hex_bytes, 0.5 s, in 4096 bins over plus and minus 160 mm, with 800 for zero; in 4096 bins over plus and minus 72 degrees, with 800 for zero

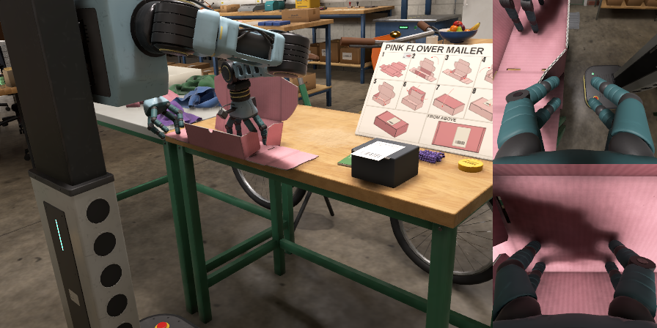R -28 444 1407, 8 99 8, -70 0 72, 96, tips 18 -56 131, 19 56 131, -19 57 131, -19 -56 131. L -274 418 1491, 49 71 -52, -72 -1 -69, 43, tips 18 30 131, 19 -29 131, -19 -30 131, -19 29 131. Base. Camera 1282, -3 35 94, 100 7 0

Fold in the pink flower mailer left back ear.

7FC80080380080080027A8008008008008008008008008008008008009DE74A9C6800800800F4580070B7BE80096779380095E7978006A7796800800800
